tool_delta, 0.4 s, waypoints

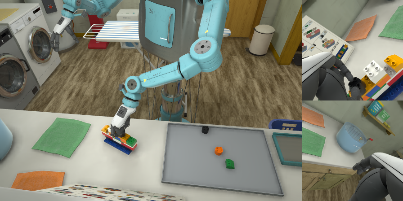R -457 511 994, 0 100 0, -73 0 -69, 96, tips 15 -12 123, 21 106 124, 4 106 125. L -155 700 562, -2 100 0, 56 1 83, 8, tips 18 -30 107, 18 -62 108, 7 -45 63. Base. Camera 794, -3 68 73, 100 5 0

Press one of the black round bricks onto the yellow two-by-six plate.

R500501500500500500500 L498503513499500500492t501489495i502512495m500500500 B500500500
